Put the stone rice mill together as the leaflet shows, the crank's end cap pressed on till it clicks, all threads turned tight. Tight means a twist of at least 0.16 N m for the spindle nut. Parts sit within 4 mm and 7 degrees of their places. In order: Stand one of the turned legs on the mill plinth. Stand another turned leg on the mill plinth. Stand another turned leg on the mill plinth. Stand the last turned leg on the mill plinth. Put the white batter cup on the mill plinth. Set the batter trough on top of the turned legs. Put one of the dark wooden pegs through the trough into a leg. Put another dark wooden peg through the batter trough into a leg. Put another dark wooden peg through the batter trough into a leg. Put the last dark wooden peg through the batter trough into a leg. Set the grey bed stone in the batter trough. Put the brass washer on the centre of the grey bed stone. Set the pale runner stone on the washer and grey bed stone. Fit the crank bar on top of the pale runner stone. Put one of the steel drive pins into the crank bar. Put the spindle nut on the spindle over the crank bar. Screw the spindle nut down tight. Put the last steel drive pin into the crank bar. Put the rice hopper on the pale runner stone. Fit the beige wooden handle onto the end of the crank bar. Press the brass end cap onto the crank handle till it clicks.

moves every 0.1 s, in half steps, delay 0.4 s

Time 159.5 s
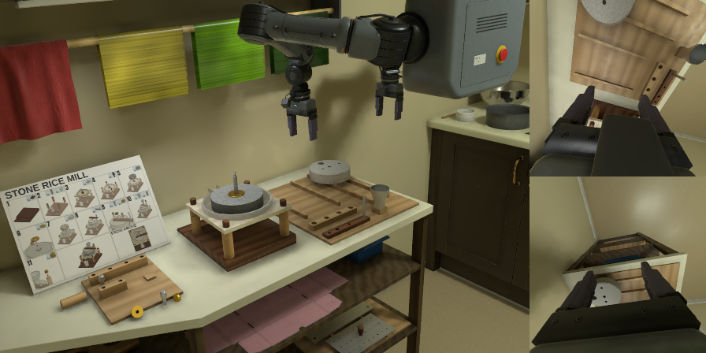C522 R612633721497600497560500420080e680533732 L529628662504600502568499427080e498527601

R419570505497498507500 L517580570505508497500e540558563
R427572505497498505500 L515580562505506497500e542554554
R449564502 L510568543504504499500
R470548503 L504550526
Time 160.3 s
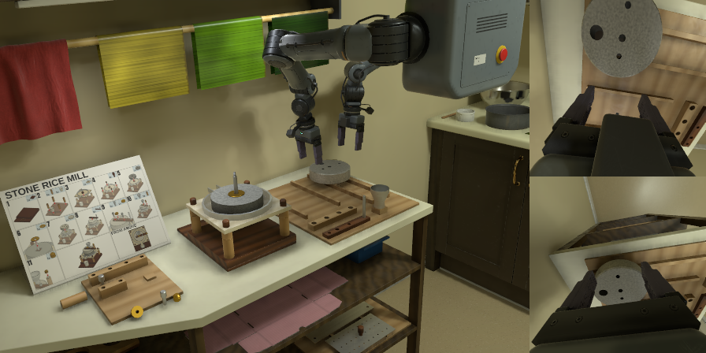C522 R576662722492599492562499421080e645553724 L537661693510599506559499419080e513548630

hold
hold
R498518500 L498518500
R498536499 L499536502500498502500
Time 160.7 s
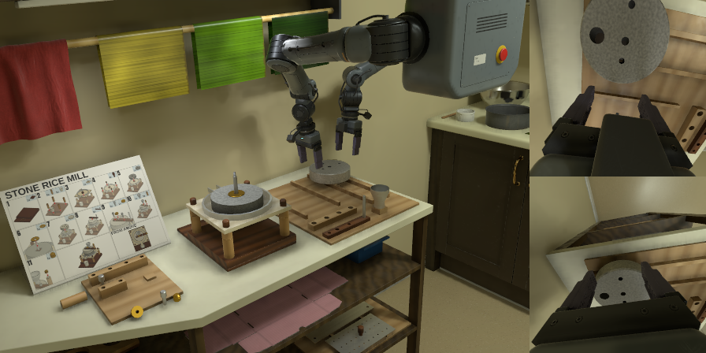C522 R575665723491599492562500421080e643555723 L537665694510599507558500418080e515551632

R499546496 L502546500
R498546499 L502546501
R498542499 L502542501
R498534499 L502536501
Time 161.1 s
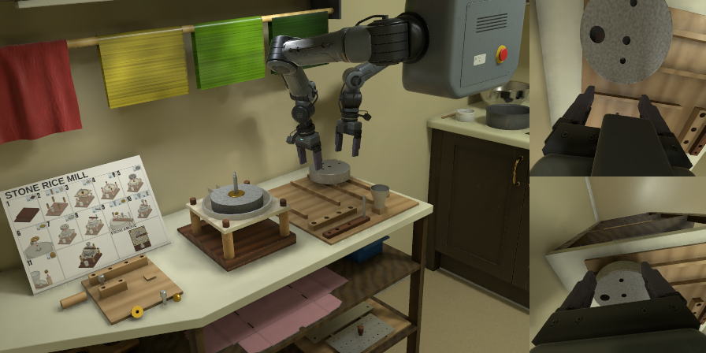C522 R574668723490599492562500421080e643556723 L537668695510599507558500419080e515552632

R493520496 L508520506
R488506491 L513506511
R483500488 L515498513
R483500488 L517500512
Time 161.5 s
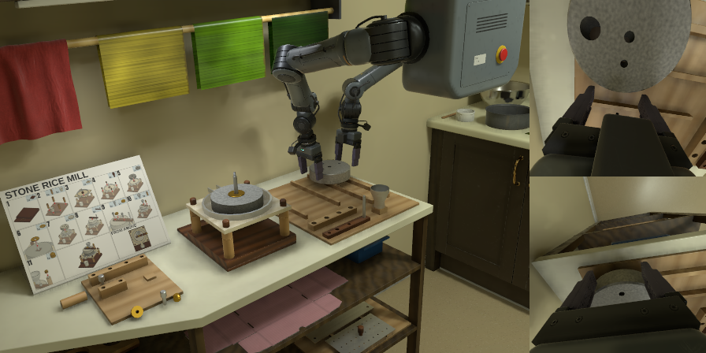C522 R574677722491599492562499422080e640563720 L537677695510599507559500419080e519559633

R479500482500500502500 L522500515
R474500477 L527500518503502495497
L529500520503500495508
L529500520505500495500
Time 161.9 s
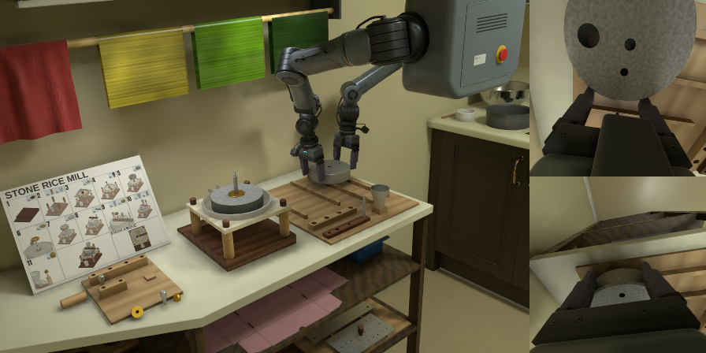C522 R572679721491599493561500421080e638565717 L539679696508599507559500419081e521562635

R474500477496500507500
hold
hold
hold
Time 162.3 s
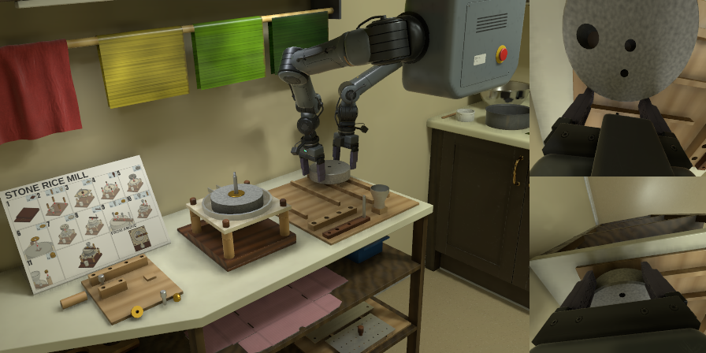C522 R572679721494600495562500421080e636565716 L539679696506600504558500419082e523562637

hold
R474488477 L529488520
R474472477e504480509 L529472520
R473442480 L528442522e483460496
R470416485 L525414527
R469400483 L524398525
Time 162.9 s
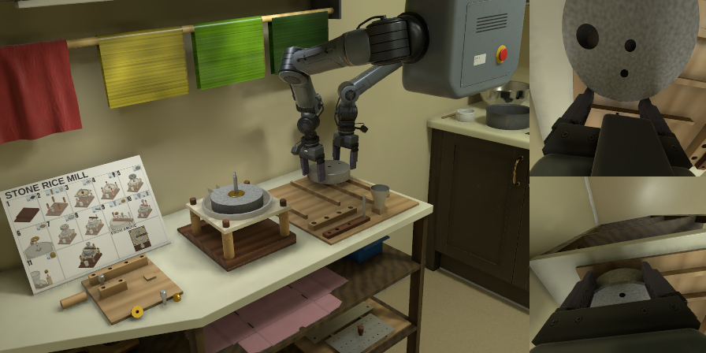C522 R572679721494600495562500421080e635565716 L539679697506600504558500419081e524562637

R477396473 L532394515
R486396460 L542396502
R494400450 L550400492e468440469
R502406438 L557406480e467442467
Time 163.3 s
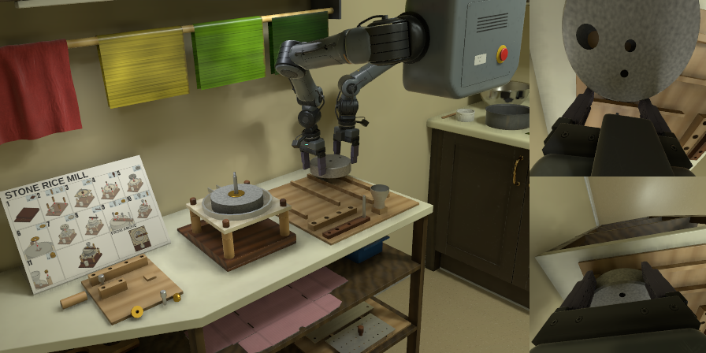C522 R572670720494600496562500421081e637558719 L540670696505600504558500419081e521555637

R507410433e541450517 L562408475e471448464
R508412430 L563410473
R508412430 L563410473
R508412430 L563412473
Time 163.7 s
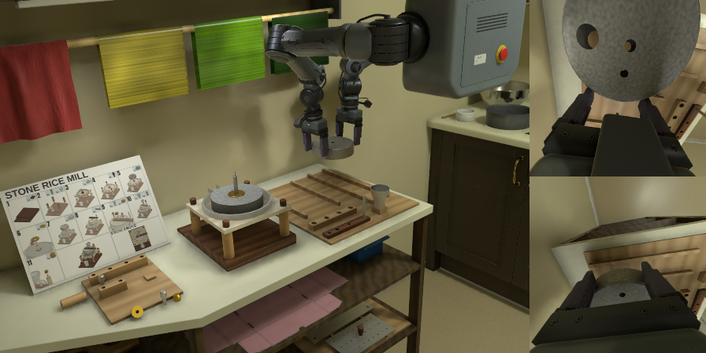C522 R576650716495600496562500421081e644547725 L543651692505600504558500419081e514542631

R507416433 L562416475
R501428442 L556428485
R493442452 L548442495e493474481
R483462465 L539462507e497482488
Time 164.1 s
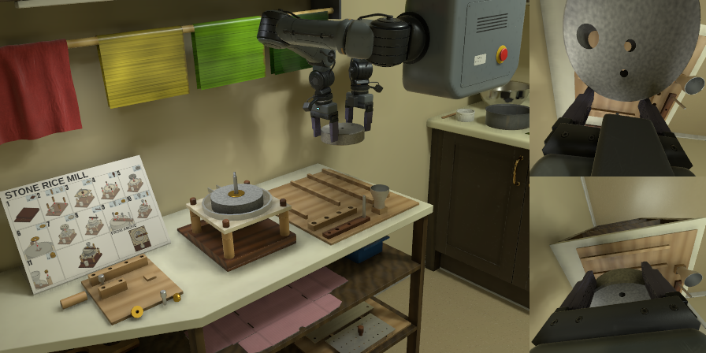C522 R584634705495600496562500421081e652537728 L551634680505600503559500419081e509532625

hold
hold
hold
hold
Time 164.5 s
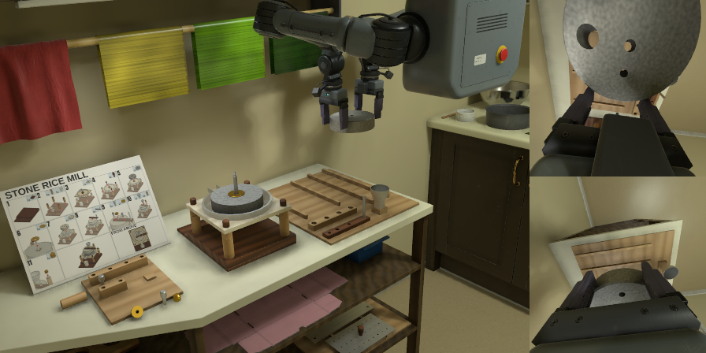C522 R590621696496600496562500421081e656530729 L557621672505600503558499419081e507524620

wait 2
B500502500
B499508500
B497515500
B496523501
B495531501
